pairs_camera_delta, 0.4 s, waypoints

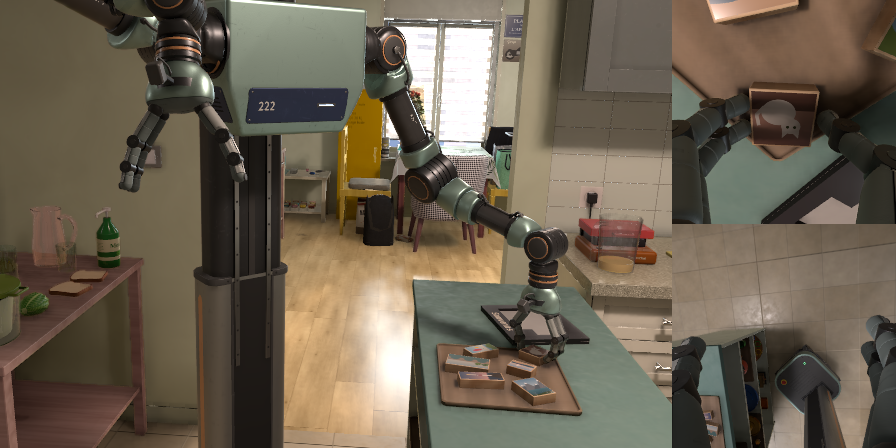R -200 -64 886, 6 99 -10, -99 7 13, 126, tips 0 -75 146, 12 74 147, -12 74 147. L 434 272 1472, -3 97 23, -66 -19 73, 54, tips 0 36 146, 12 -35 147, -12 -35 147. Base. Camera 619, 3 -97 -23

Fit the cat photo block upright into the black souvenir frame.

R: position x=+0 y=+0 z=+0 rotation rx=+0.0 ry=+0.0 rz=+0.0 | L: position x=+0 y=+0 z=+0 grip=-21 thumb thumb_x=+0 thumb_y=-11 thumb_z=-2 index index_x=+0 index_y=+8 index_z=-1 middle middle_x=+0 middle_y=+8 middle_z=-1 | base forward=+0 left=+0 turn_left=+0.0
